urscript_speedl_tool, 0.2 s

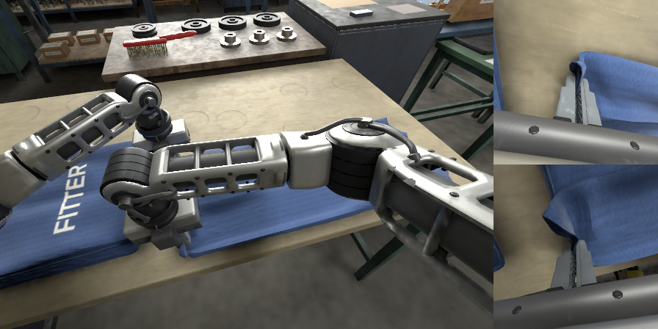R -125 441 190, 10 99 3, 96 -10 25, 4. L -173 441 381, 11 99 3, 96 -11 25, 4. Base. Head 0 49. Camera 1257, 0 75 66, 100 0 0

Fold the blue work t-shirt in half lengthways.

speedl(in_tool([-0.001, 0.036, -0.037, 0.00, 0.00, 0.00]), a=5) # right
rq_move(255) # right
speedl(in_tool([-0.003, 0.033, -0.042, 0.05, -0.02, 0.00]), a=5) # left
rq_move(255) # left
set_base([0.000, 0.000, 0.00])
set_head([0.00, 0.00])
